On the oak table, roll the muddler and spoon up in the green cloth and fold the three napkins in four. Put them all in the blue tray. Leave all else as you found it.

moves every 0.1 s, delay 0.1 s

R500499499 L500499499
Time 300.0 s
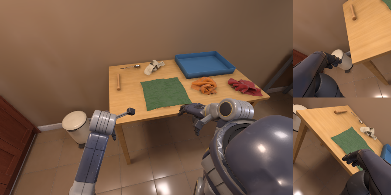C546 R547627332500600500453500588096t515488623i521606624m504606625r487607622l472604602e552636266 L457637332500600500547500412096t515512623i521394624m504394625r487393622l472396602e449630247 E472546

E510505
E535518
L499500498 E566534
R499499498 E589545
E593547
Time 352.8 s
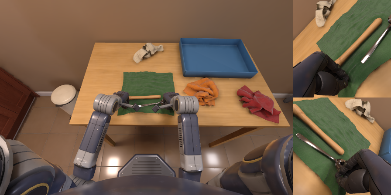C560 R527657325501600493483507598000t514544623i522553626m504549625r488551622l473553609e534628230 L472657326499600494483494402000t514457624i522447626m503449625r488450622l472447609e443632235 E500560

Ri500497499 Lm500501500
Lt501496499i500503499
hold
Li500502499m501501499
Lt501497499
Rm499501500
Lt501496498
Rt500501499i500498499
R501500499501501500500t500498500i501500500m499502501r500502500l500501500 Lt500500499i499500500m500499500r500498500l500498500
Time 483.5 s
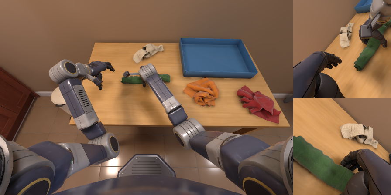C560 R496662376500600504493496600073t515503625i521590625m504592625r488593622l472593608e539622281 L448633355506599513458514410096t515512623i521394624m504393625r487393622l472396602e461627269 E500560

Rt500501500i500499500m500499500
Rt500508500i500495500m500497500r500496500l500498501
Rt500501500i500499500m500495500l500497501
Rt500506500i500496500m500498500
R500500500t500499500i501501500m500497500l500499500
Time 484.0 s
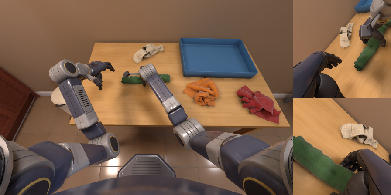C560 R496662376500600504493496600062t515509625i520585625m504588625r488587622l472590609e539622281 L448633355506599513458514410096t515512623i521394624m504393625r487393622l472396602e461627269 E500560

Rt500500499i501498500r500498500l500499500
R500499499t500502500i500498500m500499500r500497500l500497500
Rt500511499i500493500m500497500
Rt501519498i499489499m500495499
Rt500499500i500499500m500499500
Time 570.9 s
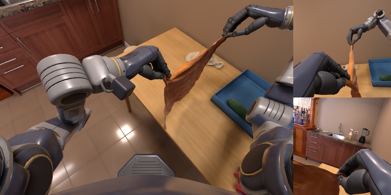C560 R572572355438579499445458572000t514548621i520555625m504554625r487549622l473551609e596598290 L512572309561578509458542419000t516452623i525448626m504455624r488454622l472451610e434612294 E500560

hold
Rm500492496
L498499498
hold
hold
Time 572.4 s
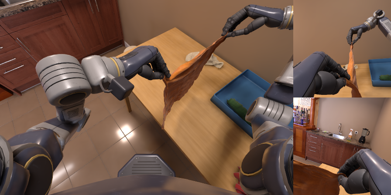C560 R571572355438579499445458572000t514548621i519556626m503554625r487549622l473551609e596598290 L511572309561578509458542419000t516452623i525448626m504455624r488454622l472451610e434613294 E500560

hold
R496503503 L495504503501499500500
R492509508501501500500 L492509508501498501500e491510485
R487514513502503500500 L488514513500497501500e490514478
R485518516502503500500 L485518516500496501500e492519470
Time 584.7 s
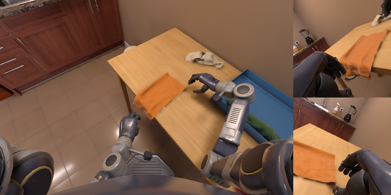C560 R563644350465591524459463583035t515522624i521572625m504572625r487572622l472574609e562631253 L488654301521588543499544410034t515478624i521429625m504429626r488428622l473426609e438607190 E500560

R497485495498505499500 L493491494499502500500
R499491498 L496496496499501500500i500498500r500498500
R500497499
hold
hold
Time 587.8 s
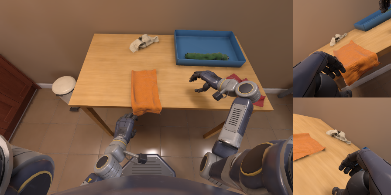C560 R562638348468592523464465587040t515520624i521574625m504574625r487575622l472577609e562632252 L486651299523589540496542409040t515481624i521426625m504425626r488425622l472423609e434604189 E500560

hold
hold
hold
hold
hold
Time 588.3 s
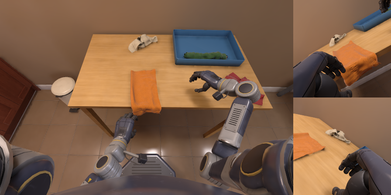C560 R562638348468592523464465587040t515520624i521574625m504574625r487575622l472577609e560632252 L486651299523589540496542409040t515481624i521426625m504425626r488425622l472423609e432604189 E500560

R495500494502500500500t500497500i500502500m500502500r500502500l500502500 L498500500502500500500t500502500i500498500m500498500r500498500l500498500
R492501488504501500500t500495500i500505500m500505500r500505500l500505500 L499501500504499501500t500504500i500496500m500496500r500496500l500496500
R490501483506501501500 L499502500506499502500t500504500i500496500r500496500l500496500e517494491
R488501480507501501500t500496500i500504500m500504500r500504500l500504500 L499504499507500502500t500503500i500497500m500497500r500497500l500497500
R485503478507501501500t500497500i500503500m500503500r500503500l500503500 L499505499508500502500t500504500i500496500m500497500r500496500l500496500
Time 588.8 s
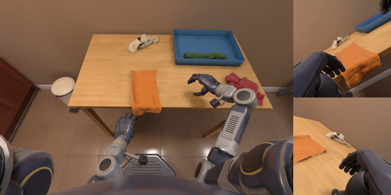C560 R558639343467590530465459584048t514515624i521579625m504579625r487579622l473581609e555632246 L485651300520586547496548413047t515484624i521422625m504422626r488421622l472419609e437602186 E500560

R482504477508501501500t501496500i500504500m500503500r500504500l500504500 L498505501509499502500m500497500
R481504476509502501500t501496500m500503500r500504500 L497504502510499502500t501505500i500496500m500496500r500496500l500496500
R482505475510502501500t500496500i500503500m500503500l500503500 L497505502510500502500r500497500
R482506475510502502500t500496500i500503500m500504500r500503500l500502500 L498505501509500502500t500504500i500496500m500496500r500496500l500497500
R484506478509502502500l500502500 L499505501509499501500t500503500
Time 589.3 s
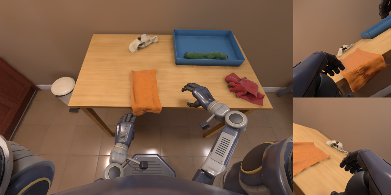C560 R549641331467582546469445577058t515510624i521583625m504583625r487584622l472587609e536629229 L485654301517577561494563422058t515490624i521417625m503417626r488416622l472414609e425607194 E500560

R491504487e476488490 L500503501
R497502496e484495505
R500501500500499500500e489499510 L500501500500500501500
Re490499511
Re489498511
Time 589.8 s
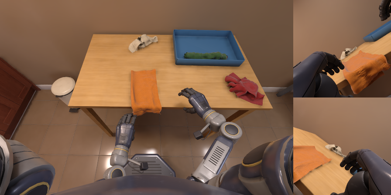C560 R546643326467579551470439574062t515508624i521585625m504586625r487586622l472588609e524623225 L484655302516573566494568427062t515492624i521415625m503415626r487414622l472412609e421609198 E500560

R496501495502501500500t500498500i500502500m500502500r500502500l500502500 L499501500502500500500t500502500i500498500m501498500r500498500l500498500
R490504487505502501500e476487496 L498504501505500501500
R485508482508502502500t500497500i500503500m500503500r500503500l500502499e470482495 L497506501507501501500t500503500i500497500m500497500r500497500l501498500
R484512482509502502500e471480497 L496507502508502500500l501499500
R483515483510502502500t500498500i500503500m500502500r500503500l500503499e476481497 L496508502508503500500t500503500i500498500m500497500r500497500l500498499
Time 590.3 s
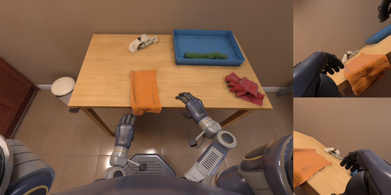C560 R541645321467573559473432569067t515506624i521588625m504588625r487588622l473588609e512618226 L483657303516568572493573432067t515494624i521412625m504412626r487412622l472410609e419611201 E500560

R483518482510502502500e482483497 L496509503508504501500t500502500r500498500
R483522482510503502500t500498500i500502500m500502500r500502500l499505498e486487498 L496509503508505500500t500502500i500498500m500498500r500498500l500497499
R483523483510503502500 L496510502508505500500i500498500
R484523484510503501500t500497500i500502500m500502500r500502500l500503499 L495511502507505500500t500502500i500497500m500498500r500498500l500498499
R485523485509503501500 L495510503507505500500t500502500
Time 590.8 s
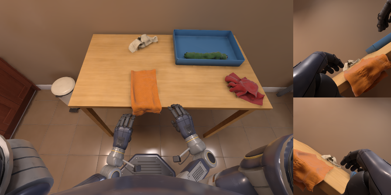C560 R531656312468559574480419555072t515503624i521590625m503591625r487591622l473590609e503609225 L481662304522556580487583445072t515497624i521410625m504410626r487409622l472407608e414614210 E500560

R487521487508502502500t500497500i500502500m501502500r500503500l499504498 L496509503506505499500t500503500i500498500m500498500r500498500l500498499
R489518489507501502500i500502500 L496507502505505499500t500502500e492504517
R492514491505501501500t500498500i500502500m500503500r500502500l499502499 L497505501504504500500t500502500i500498500m500498500r500498500l499495498e492503516
R495510494503501500500i500502500 L499504501502502500500r500498500e494502512
R497505497 L499502500501501500500t500501500e497501508
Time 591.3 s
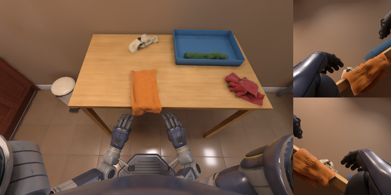C560 R525665306470548583484412545078t515500624i521593625m504593625r487594622l473592608e504611226 L479666306530548583484588455078t515500624i521407625m504407626r487406622l473407608e410616219 E500560

R499502498
R500501499500500501500 Ll500498499
L501500499500500500500
hold
R499500501501499500500t500497500i500503500m500503500r500503500l499506498 L501501501501500499500t500503500i500497500m500497500r500497500l499495498
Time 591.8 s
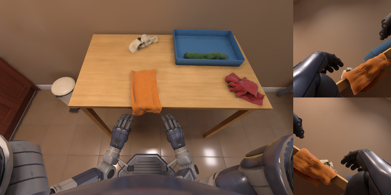C560 R524666306470547583484412544080t515500624i521594625m504594625r487594622l473592608e504611226 L479666306531547583484588456079t515501624i521406625m504406626r487405622l473407608e409616221 E500560

R496502504502498501500 L501503504503500499500l499495498e502505509
R492505507504498502500t500494500i500505500m500505500r500506500l500507497 L501505508504500499500t500506500i500494500m500494500r500494500l499494497e504508514
R490507509506498502500l500505497 L501506510505500498500t500504500r500496500e507510516
R489507511507497502500t500495500i500504500m500506500r500506500l500506497 L501507512506500498500t500505500i500495500m500494500r500494500l500495498e509511518
R487508513507497503500t500497500i500504500 L502508513507500498500e511512521
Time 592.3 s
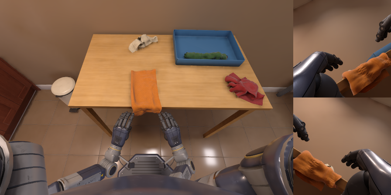C560 R520668309466540585485408537091t515493624i521600625m504600625r487600622l473598605e507614228 L479669310532540586486592462092t515507624i521399625m504400626r487399622l473403606e411620226 E500560

R487508514507497504500t500496499i500505499m500505500r501505500l499505497 L502508514507500498500t500504499i500496499m500495500r500495500l499494497e513512522
R488507514507497503500 L501507515506500498500l500497498e514511521
R489506514506498502500t500497499m500503500r500503500l500503498 L501506514505499498500t500503499m500497499l500498499e513509518
R491505514505499502500 L502504513505499498500e513508516
R493503514504499502500l499504498 L502502514504500498500m500499500e512507513
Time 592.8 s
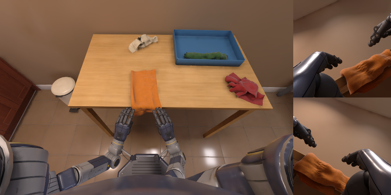C560 R513672318460527588489404524096t515488623i521602625m504606625r488607622l473601604e515621234 L479672318533528590490596474096t515511623i522395624m504394625r487394622l472397603e417625237 E500560

R495502514503499502500 L503501514503500499500
R496502516503500501500 L503500514503500500500
R497501518502500501500 L503499515502500499500
R497501518502500501500 L504499516502500499500
R497501518502500501500 L505499516
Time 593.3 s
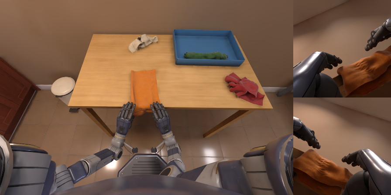C560 R510673327459521589491402519096t515487623i521602625m504606625r487607622l472605602e521625240 L481672327534522591493598479096t515512623i521395624m504394626r487394622l472396602e425629241 E500560

R498501517502500501500e512505512 L505499515502500500500
R499500514e512504510 L504499513e516504506
R499500511501500500500e510503508 L503500509501500499500e509502508
R499500507e512504503 L502499505e505501506
R499500503e511504499 L501499503e502501504
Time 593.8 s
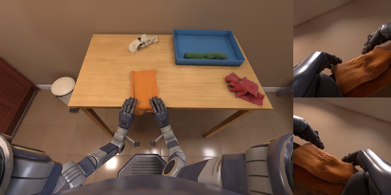C560 R509673336459518589492402516096t515487623i521602625m504606625r487607622l472605602e527628247 L483672334535519592493598482096t515512623i521395624m504394626r487394622l472396602e433631244 E500560

Re505502499 Le500500502
hold
hold
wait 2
R501499500
Re503501500
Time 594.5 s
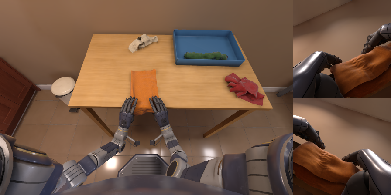C560 R508674336459518589492402516096t515487623i521602625m504606625r487607622l472605602e530629247 L483672335534519592494598482096t515512623i521395624m504394626r487394622l472396602e433631245 E500560

hold
hold
hold
R500497499t500501500m500499500r500499500 L501497499500499500500
R499494499l500499501 L502495498t500499500m500501500r500501500
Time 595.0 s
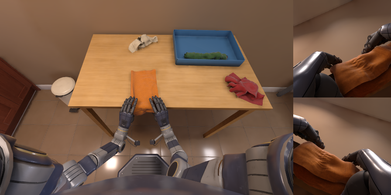C560 R509674336459518589492402516096t515488623i521602625m504606625r487607622l472605602e531629246 L483672335534519592494598482096t515512623i521395624m504394626r487394622l472396602e434631245 E500560

R498492498501500501500i500502499 L501494498
R498492497t500501500m500499500r500499500 L501493497500499501500t500499501i500501501m500502500l500501501
R499492497 L502492497499499501500r500501500
R499493497t500502501i500502499m500497500r500497500l500499501e498500488 L502493496t501497501i500502501m500503500r500502500l500502501
R499494496e499500489 L502494495
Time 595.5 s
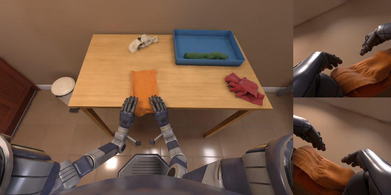C560 R508670336459517589493402516096t515489623i521600626m504605625r487605622l472603603e529628242 L484669334533521592493598481096t515511623i521396625m504395625r487395622l472397603e429630245 E500560

R500496494500500500500t500504501i500500499m500496500r500497500l500498501e497498491 L501495494t500496501i500504501m500503500r500503500
R500497493t500508501i500503499m500499500r500495500l500496502e496496492 L500496494499501500500t500495501m501500500r500506500l500504502
R500497492499500499500t500514503i500501500m500498501e496497491 L500497493t500489502i499507501m500502500r500506500
R500497491t500503500i500502498m500495500r500496500l500498501e496497490 L501496493t500496500i500503500m500505500l501500500
R500497491499500500500t500502499i500497498r500496500l500498501 L501496493499501500500t500498500i500503500r500504500l500502501
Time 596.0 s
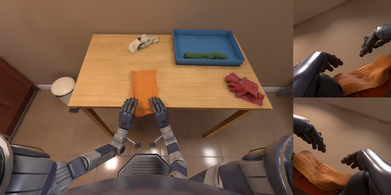C560 R507668332459519589492402517085t515500626i521598627m504601625r487599622l473597606e528628237 L484667331533522592493598479086t515502625i521403626m504398625r487402622l472401605e423628245 E500560

R500498493t500498499i500499499m500496500 L500497493t500500499i500502499m500505500l500499500
R500498494499500499500t500502499i500497499m500495500r500496500l500497501 L500498494499501501500t500498500i500503500m500505500r500504500l500506503
R501498494t500504500i500495500m500495500r500496500l500497501 L500498495i500503500m500505500r500504500l500506503
R501498493499500500500m500495500r500496500l500497501 L500498495499500501500t500497500i500504500m500505500r500504500l500508503
R501498494498500500500t500505500i500494500m500495500r500496500l500497501 L501498495498500500500m500505500r500504500l500504502
